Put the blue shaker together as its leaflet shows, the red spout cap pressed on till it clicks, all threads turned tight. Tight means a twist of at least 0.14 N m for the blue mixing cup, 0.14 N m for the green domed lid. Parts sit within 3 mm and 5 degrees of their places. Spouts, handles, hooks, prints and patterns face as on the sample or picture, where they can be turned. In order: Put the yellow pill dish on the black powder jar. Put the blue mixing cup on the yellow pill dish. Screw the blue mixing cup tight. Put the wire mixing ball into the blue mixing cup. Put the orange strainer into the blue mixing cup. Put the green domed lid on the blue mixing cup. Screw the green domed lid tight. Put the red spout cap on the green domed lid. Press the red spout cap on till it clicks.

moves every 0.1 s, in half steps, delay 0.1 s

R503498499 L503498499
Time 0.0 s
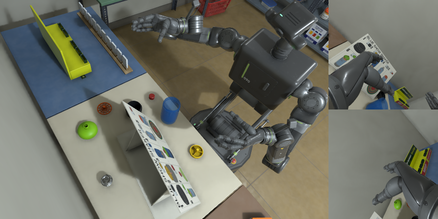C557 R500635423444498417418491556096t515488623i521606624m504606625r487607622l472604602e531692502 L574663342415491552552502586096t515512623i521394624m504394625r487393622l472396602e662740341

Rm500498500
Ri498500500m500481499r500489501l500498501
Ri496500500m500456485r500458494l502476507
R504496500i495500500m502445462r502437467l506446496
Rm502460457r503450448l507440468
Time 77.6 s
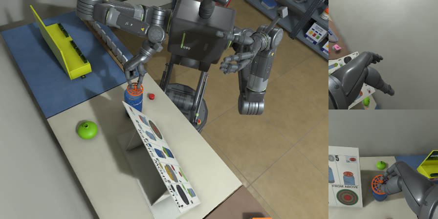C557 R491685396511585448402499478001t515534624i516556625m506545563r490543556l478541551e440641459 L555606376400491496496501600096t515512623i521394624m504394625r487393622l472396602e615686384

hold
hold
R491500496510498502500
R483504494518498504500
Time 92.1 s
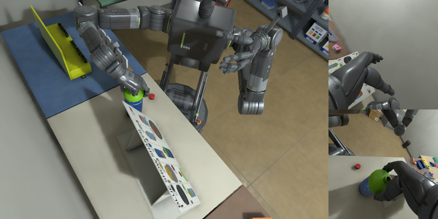C557 R489693395500600500599500488080t515500624i524595625m506595625r490543556l478542551e434659463 L555606376400491496496502600096t515512623i521394624m504394625r487393622l472396602e615686384

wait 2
R502508501
R502514501500504500500
R502514501500528500500e492500522
R502514501502556501500e486494542
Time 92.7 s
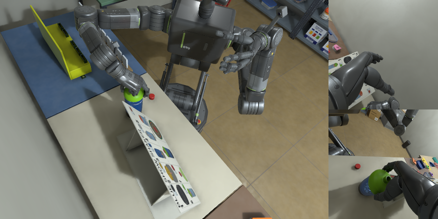C557 R489693395501600499599499488080t514500624i524594626m506595625r490543556l478542551e434659463 L555606376400491496496502600096t515512623i521394624m504394625r487393622l472396602e615686384

R502514501502588501500
R502514501502604501500
R502514501502610501500
R504512501502608501500
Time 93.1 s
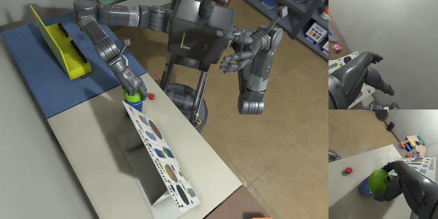C557 R489694395500600500583500444080t514500624i524594626m506595625r490543556l478542551e431658473 L555606376400491496496502600096t515512623i521394624m504394625r487393622l472396602e615686384

R504512501502606501500e500480517
R504514501500606500500e506476496
R503514499502606501500t504539496e513466471
R503514499502612501500
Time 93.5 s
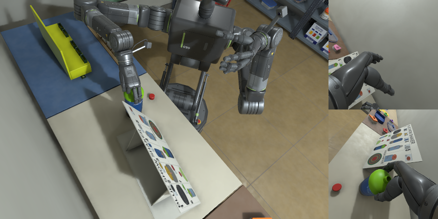C557 R490694395501600500521500402080t513500624i524594626m506595625r490543556l478542551e431653476 L555606376400491496496502600096t515512623i521394624m504394625r487393622l472396602e615686384

R503512499502616501500
R503512499502618501500
R503512499502620501500t506539496e559448396
R503512499502622501500e568452393
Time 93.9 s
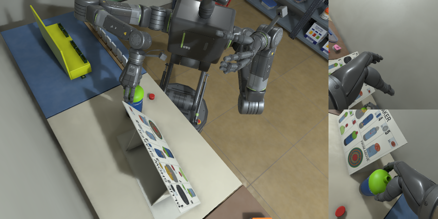C557 R490694395501600500459500409080t513500624i524594626m506595625r490543556l478542551e436647465 L555606376400491496496502600096t515512623i521394624m504394625r487393622l472396602e615686384

R503514499504620501500e582432407
R503514499504618501500e595414425
R500512500504620501500t503539496i499481500e605402442
R499512502502620501500e596428449
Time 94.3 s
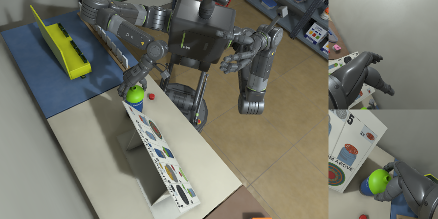C557 R490694394501600500408500462080t514500624i523595625m506595625r490543556l478542551e449634449 L555606376400491496496502600096t515512623i521394624m504394625r487393622l472396602e615686384

R497512501502620501500e582456454
R497512501502620501500e571472459
R497512501500614500500e558484466
R499512502500598500500e555476478
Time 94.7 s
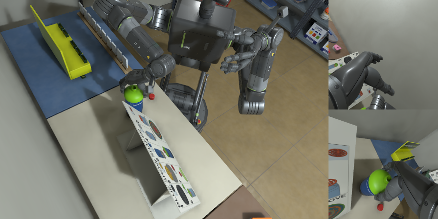C557 R490694394500600500411499545080t513500624i524595625m506595625r490543556l478542551e468622439 L556606376400491496496502600096t515512623i521394624m504394625r487393622l472396602e615686384

R497508501500574500500t502522500i499489501m500489500e559466490
R497500501500542500500t500502500i500499500m500499500e544466502
R497496501t500499500i500501500m500501500
R497494501t501498500i500501500m500501500
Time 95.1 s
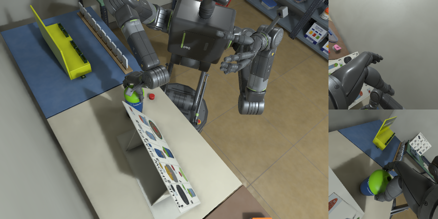C557 R490694394500600501436499577081t513500624i524595625m506596625r490543556l478542551e476617438 L556606376400491496496501600096t515512623i521394624m504394625r487393622l472396602e615686384

Rt501498500i500502500m500501500
R500496504t501498500i500502500m500502500
R500496504t501493500i499503501m500507500r500499502l500499501
R501494503t501490499i500507500m500508501r500498506l501498505
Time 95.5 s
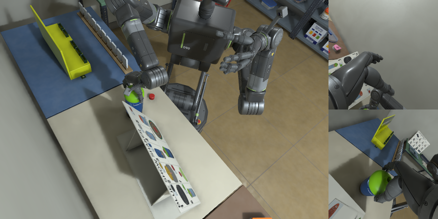C557 R489694394500600501437499578087t513496624i524598625m506598625r490543556l478542551e476617439 L555606376400491496496502600096t515512623i521394624m504394625r487393622l472396602e615686384

R502488501500486500500t501493499i500506499m500506500r500499504l500499503
R502482501500460500500i500504499r500497504l501499505
R501478503498428499500t501500500r500498504l501499504
R501476503498402499500e482474542
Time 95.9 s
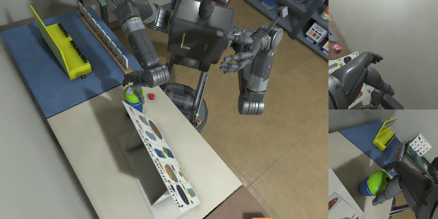C557 R489692394500600501430499571096t514487623i524605624m506606625r490541561l478540555e476615440 L555606376400491496496502600096t515512623i521394624m504394625r487393622l472396602e615686384

R501480503500386500500l500500502e463484548
R501488503502380501500r500500502l500500501e435508548
R501496503500380500500e406538546
R501500503500380500500r500501501e395554552
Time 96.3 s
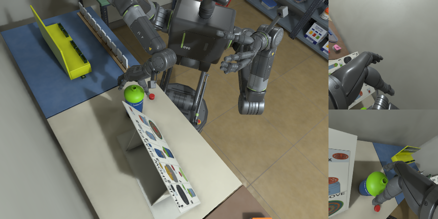C557 R490689394500600501400500501096t515488623i524606624m506606625r490539565l479539559e464615451 L556606376400491496496502600096t515512623i521394624m504394625r487393622l472396602e615686384

R501500503498378499500r500501501e391568562
R500498504500378500500
R500498504500378500500
R500498504500378500500
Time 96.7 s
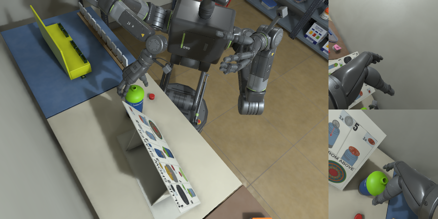C557 R490689394500600500422500437096t515488623i524606624m506606625r490540566l479539559e450624460 L555606376400491496496502600096t515512623i521394624m504394625r487393622l472396602e615686384

R501500503500382500500e431576581
R501498503500388500500
R501498503500392500500
R499498502501394498500
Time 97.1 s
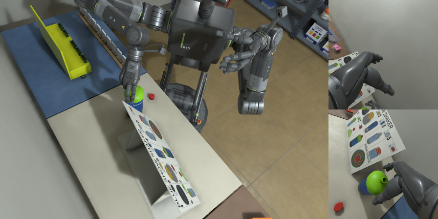C557 R490689395500600501488501401096t515488623i524606624m506606625r490540566l479539559e436638475 L555606376400491496496502600096t515512623i521394624m504394625r487393622l472396602e615686384

R500498500499396497500
R500498500498396499500e488546491
R499498502500392500500
R499498502500386500500
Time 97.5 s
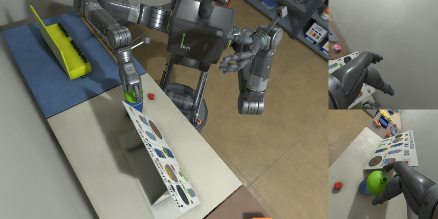C557 R490689395500600500552500414096t515488623i524606624m506606625r490540566l479539559e432648478 L555606376400491496496502600096t515512623i521394624m504394625r487393622l472396602e615686384

R501500503500382500500
R502500501498378499500
R502498501498378499500e532506405
R502498501500376500500
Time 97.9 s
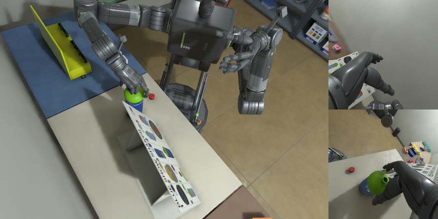C557 R489689395500600500598500482096t515487623i524606624m506606625r490540566l479539559e435653463 L555606376400491496496502600096t515512623i521394624m504394625r487393622l472396602e615686384

R502498501500376500500e552496398
R502496501500384500500
R502496501500400500500e550494425
R504498501499428502500
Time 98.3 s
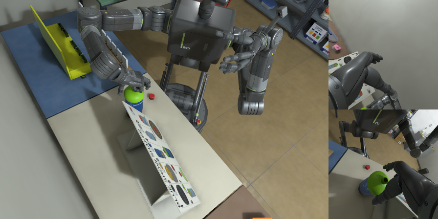C557 R489689395501600500588499548096t515487623i524606624m506606625r490540566l479539559e442652450 L555606376400491496496502600096t515512623i521394624m504394625r487393622l472396602e615685384

R502498501501462503500
hold
hold
hold
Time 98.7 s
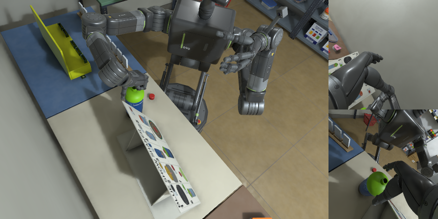C557 R489689395500600501568499573096t515487623i524606624m506606625r490540566l479539559e446652443 L555606376400491496496501600096t515512623i521394624m504394625r487393622l472396602e615686384

hold
hold
R504512500497500501500
R507522498t500503501i500497501m500497500
R504526500
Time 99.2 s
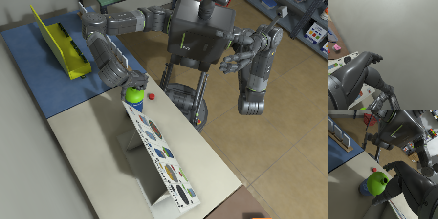C557 R489689395500600500568500573096t515487623i524606624m506606625r490540566l479539559e446652443 L555606376400491496496502600096t515512623i521394624m504394625r487393622l472396602e615686384

R502518501t500507501
R502510501t500508501i500495500m500495500
Ri500495500m500495500
Rt500505500i500495500m500495500
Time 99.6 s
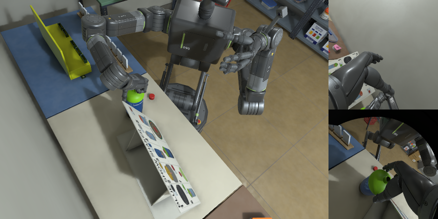C557 R490694394500600500568500573092t515495624i524601625m506602625r490540566l479539559e446654443 L555606376400491496496502600096t515512623i521394624m504394625r487393622l472396602e615686384

Rt500504500i500495500m500495500
R501498503t500499500i500495500m500495500
Ri500500501m500499500
Rt500517501i500494501m500494500r500500499l500500499
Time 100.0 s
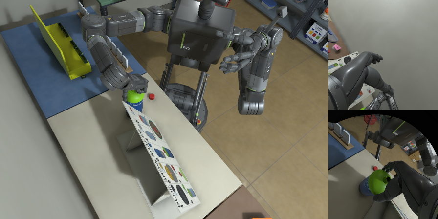C557 R490694394500600500568500573085t515496624i524596625m506596625r490540566l479539559e446654443 L555606376400491496496502600096t515512623i521394624m504394625r487393622l472396602e615686384

Rt501535499i499487501m500488500r500500497l500500497
Rt502544495i499479500m500479498l501500497
Rt502541496i498478501r500500497
R501506503t502540495i498477500m500477497r500500497l501501498
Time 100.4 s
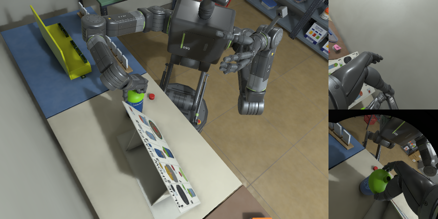C557 R490694394500600500568500573080t515501625i524596625m506596625r490540563l479539557e446654443 L555606376400491496496502600096t515512623i521394624m504394625r487393622l472396602e615686384

R501512503500504500500m500478498l501500498e500498500
R502514501500528500500r500500497l500500498
R502514501500556500500l500500498
R499514502500588500500r500501497l500500498
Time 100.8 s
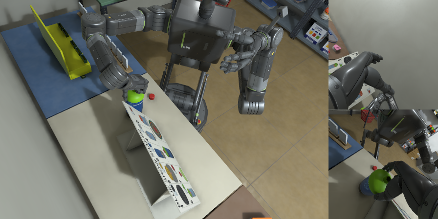C557 R490694394500600499575501566080t515500624i524595625m506595625r490540560l479540554e445654444 L555606376400491496496502600096t515512623i521394624m504394625r487393622l472396602e615686384

R499512502500610500500e449506583
R499512502500622500500t502542495r500501498l500501498e448500598
R499512502500624500500
R499512502498622499500r499501499
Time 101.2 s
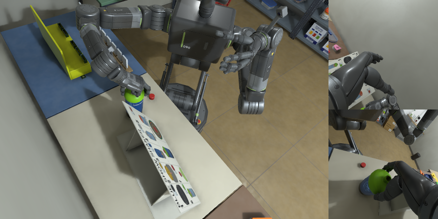C557 R490694394499600500600501495079t515500624i524595625m506595625r491541557l479541552e435654462 L555606376400491496496502600096t515512623i521394624m504394625r487393622l472396602e615686384

R500512500500622500500
R501512503500614500500e480496576
R501512503501608498500r500501499l500501500e490488556
R501512503498604499500e496482539
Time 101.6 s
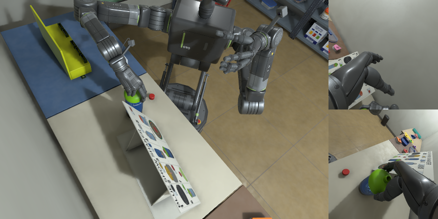C557 R490694395500600500571500429079t515500624i524595625m506595625r490542557l478541551e431653476 L555606376400491496496502600096t515512623i521394624m504394625r487393622l472396602e615686384

R502514501500604500500e500482517
R502516501500602500500e505476498
R502518501501604498500e514468473
R502518501500606500500
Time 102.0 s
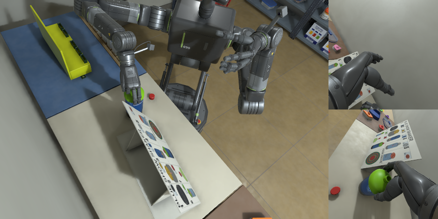C557 R490695395500600499521499402080t515500624i524594625m506595625r490542556l478542551e432650478 L555606376400491496496502600096t515512623i521394624m504394625r487393622l472396602e615686384

R502522501500612500500i498480501m500481499
R502524501500618500500e548448407
R500526500501622498500e563448396
R500528500502622501500e573452391
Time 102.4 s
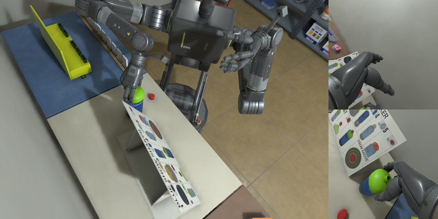C557 R490695395500600499452499412080t513500624i524595625m506595625r490542556l478542551e437641467 L555606376400491496496502600096t515512623i521394624m504394625r487393622l472396602e615686384

R500530500502622501500e576466394
R499532502502622501500e581468404
R499532502503622499500e582468420
R499530502503622499500e585464434
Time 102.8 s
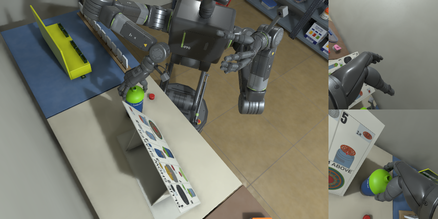C557 R490695394500600498404499471079t512501624i524595625m506595625r490542556l478542551e451632449 L556606376400491496496502600096t515512623i521394624m504394625r487393622l472396602e615686384

R499530502505624498500e585464445
R497530501503622497500e566482455
R499528504503612497500e552490464
R499528504501592496500e560474478
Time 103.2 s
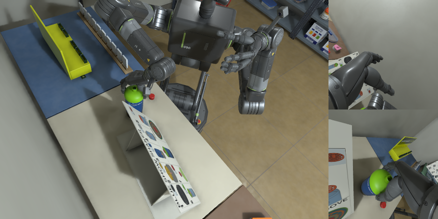C557 R490696394499600499411500546079t509501624i525595625m507596624r490542556l478542551e465624440 L556606376400491496496502600096t515512623i521394624m504394625r487393622l472396602e615686384

R499526504501560498500e556468489
Re536480494
hold
hold
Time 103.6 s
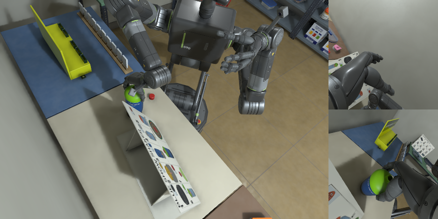C557 R490696394498600499431499572079t509502624i525595625m507597624r490542556l478542551e475618438 L556606376400491496496502600096t515512623i521394624m504394625r487393622l472396602e615686384

hold
R499508502t504523500i498489501m500488500
R499492502t500502500i500499500m500499500
R499490502t500499500i500501500m500501500
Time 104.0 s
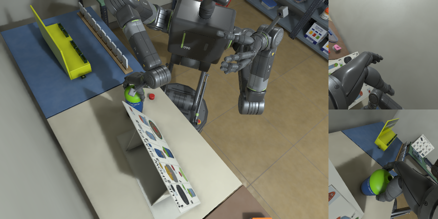C557 R490695394499600500431499572081t509501624i525596625m507597624r490542556l478542551e475618438 L555606376400491496496501600096t515512623i521394624m504394625r487393622l472396602e615686384

R499490502t500499500i500501500m500501500
Rt500499500i500502500m500501500
Rt500499500i500502500m500502500
R501494503t502492500i499506500m500507500r500498502l500499501
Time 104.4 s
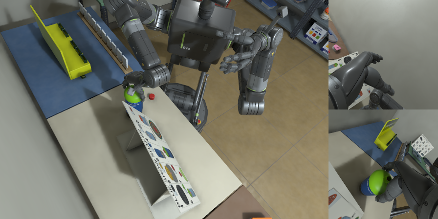C557 R490694394499600499432500573085t509498623i526598625m507599624r490542556l478542551e475617439 L555605376400491496496502600096t515512623i521394624m504394625r487393622l472396602e615685384

R502492501500496500500t505486498i499507499m500508500r500498506l500499503
R500480500500474500500t505490498i499505499l500499503
R501468503500444500500t504497500m500502501l501499506
R500460504500414500500r500500502e484472541
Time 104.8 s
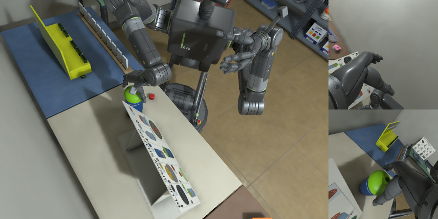C557 R490692394500600500425500566096t514486622i525604625m507607625r490540562l478540554e475617440 L555606376400491496496502600096t515512623i521394624m504394625r487393622l472396602e615686384

R500458504500396500500i499501500r500500502l501499504e473472554
R501460503500386500500r500500502e454484560
R501462503500384500500r500500502e426510560
R501470503500382500500r500500502e405538558
